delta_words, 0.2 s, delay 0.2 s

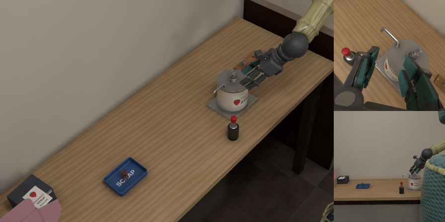R 214 1296 1357, -64 75 14, 21 0 98, 49. Base. Camera 1502, -5 73 68, 100 7 0

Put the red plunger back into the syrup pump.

R left 26 down 41 near 87 ccw 8 open 1 B500500500
